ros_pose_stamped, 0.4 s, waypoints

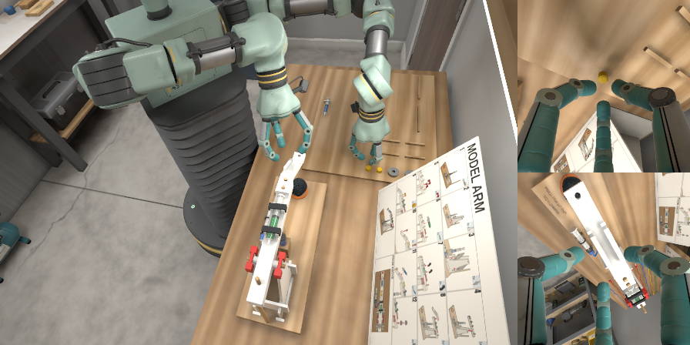R 499 80 253, 37 -12 -92, 90 -20 39, 53, tips 0 -35 147, 31 18 147, -30 17 146. L 533 331 68, 14 3 -99, -25 97 0, 22, tips 0 19 147, 16 -9 147, -16 -10 147. Base. Camera 896 -140 799, -56 20 -81, 50 85 -13
right_pose: {position: {x: 0.4986, y: 0.0805, z: 0.2527}, orientation: {x: 0.768, y: 0.609, z: 0.113, w: 0.166}}
right_gripper: {position: 0.0533}
right_thumb: {thumb_x: 0.0000, thumb_y: -0.0346, thumb_z: 0.1466}
right_index: {index_x: 0.0305, index_y: 0.0179, index_z: 0.1469}
right_middle: {middle_x: -0.0297, middle_y: 0.0166, middle_z: 0.1461}
left_pose: {position: {x: 0.5326, y: 0.3313, z: 0.0684}, orientation: {x: -0.123, y: 0.990, z: 0.007, w: 0.071}}
left_gripper: {position: 0.0218}
left_thumb: {thumb_x: 0.0000, thumb_y: 0.0193, thumb_z: 0.1466}
left_index: {index_x: 0.0161, index_y: -0.0095, index_z: 0.1466}
left_middle: {middle_x: -0.0159, middle_y: -0.0096, middle_z: 0.1466}
base: {forward: 0.0000, left: 0.0000, turn_left: 0.000}

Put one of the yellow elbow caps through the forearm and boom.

right_pose: {position: {x: 0.4988, y: 0.0805, z: 0.2526}, orientation: {x: 0.768, y: 0.609, z: 0.113, w: 0.166}}
right_gripper: {position: 0.0541}
right_thumb: {thumb_x: 0.0000, thumb_y: -0.0355, thumb_z: 0.1465}
right_index: {index_x: 0.0309, index_y: 0.0175, index_z: 0.1469}
right_middle: {middle_x: -0.0299, middle_y: 0.0169, middle_z: 0.1462}
left_pose: {position: {x: 0.5398, y: 0.3314, z: 0.0259}, orientation: {x: -0.120, y: 0.990, z: 0.009, w: 0.069}}
left_gripper: {position: 0.0219}
left_thumb: {thumb_x: 0.0000, thumb_y: 0.0187, thumb_z: 0.1471}
left_index: {index_x: 0.0164, index_y: -0.0096, index_z: 0.1467}
left_middle: {middle_x: -0.0162, middle_y: -0.0098, middle_z: 0.1467}
base: {forward: 0.0001, left: 0.0000, turn_left: 0.000}
